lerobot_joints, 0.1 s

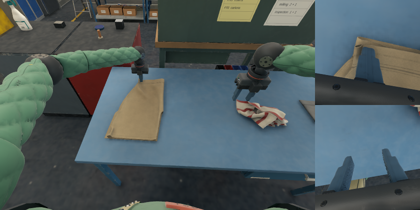R joints 101 74 -111 128 86 -80 56, 586 -380 1033, -1 0 -100, -4 -100 0, 50. L joints 77 22 -98 64 84 -72 41, 951 115 823, 0 0 -100, -4 -100 0, 0. Torso joints 767. Base. Head 0 50. Camera 142 -4 1521, 64 0 -77, 0 -100 0
{"right_j1.pos": 100.7, "right_j2.pos": 73.6, "right_j3.pos": -110.9, "right_j4.pos": 127.6, "right_j5.pos": 85.8, "right_j6.pos": -79.6, "right_j7.pos": 56.3, "right_grip.pos": 45, "left_j1.pos": 76.5, "left_j2.pos": 22.5, "left_j3.pos": -98.1, "left_j4.pos": 63.8, "left_j5.pos": 84.2, "left_j6.pos": -72.3, "left_j7.pos": 40.6, "left_grip.pos": 0, "t1.pos": 767.4, "forward.pos": 0.0, "left.pos": 0.0, "turn_left.pos": 0.0, "pan.pos": 0.1, "tilt.pos": 50.0}

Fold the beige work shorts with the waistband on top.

{"right_j1.pos": 100.7, "right_j2.pos": 73.6, "right_j3.pos": -110.9, "right_j4.pos": 127.6, "right_j5.pos": 85.8, "right_j6.pos": -79.6, "right_j7.pos": 56.3, "right_grip.pos": 45, "left_j1.pos": 76.4, "left_j2.pos": 22.7, "left_j3.pos": -98.1, "left_j4.pos": 63.7, "left_j5.pos": 84.1, "left_j6.pos": -72.3, "left_j7.pos": 40.3, "left_grip.pos": 0, "t1.pos": 767.4, "forward.pos": 0.0, "left.pos": 0.0, "turn_left.pos": 0.0, "pan.pos": 0.1, "tilt.pos": 50.0}
